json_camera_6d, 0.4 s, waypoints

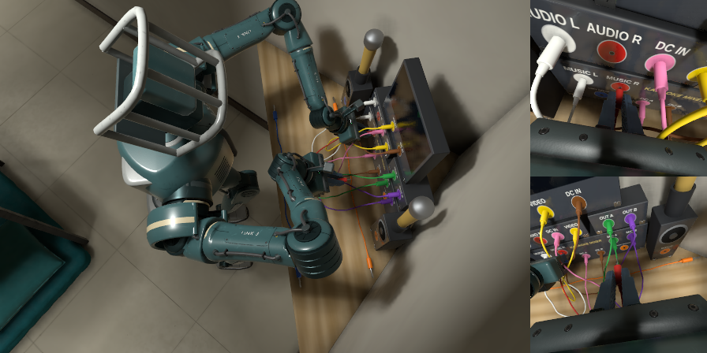R 208 9 1028, 79 14 60, 11 92 -37, 11. L 332 -147 1195, 78 13 61, 11 93 -35, 11. Base. Camera 1981, -5 -35 -94
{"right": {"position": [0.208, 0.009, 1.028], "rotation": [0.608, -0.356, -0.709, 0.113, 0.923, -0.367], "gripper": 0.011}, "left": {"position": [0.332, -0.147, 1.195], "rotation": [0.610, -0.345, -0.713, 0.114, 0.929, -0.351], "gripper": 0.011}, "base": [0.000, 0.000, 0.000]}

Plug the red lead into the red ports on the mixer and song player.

{"right": {"position": [0.209, 0.009, 1.028], "rotation": [0.609, -0.356, -0.709, 0.113, 0.923, -0.367], "gripper": 0.000}, "left": {"position": [0.347, -0.151, 1.196], "rotation": [0.605, -0.345, -0.718, 0.112, 0.929, -0.352], "gripper": 0.000}, "base": [0.000, 0.000, 0.000]}
